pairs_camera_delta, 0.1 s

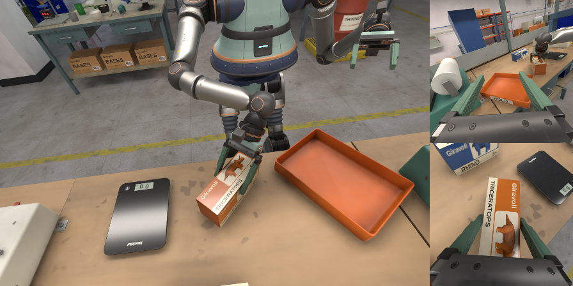R 43 109 574, -32 90 31, -77 -44 47, 80. L 443 -222 569, -42 79 -45, -86 -20 47, 80. Camera 1377, -10 -67 -74

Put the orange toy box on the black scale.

R: position x=-5 y=+19 z=+9 rotation rx=+0.0 ry=+0.1 rz=-0.2 | L: position x=+0 y=+0 z=+0
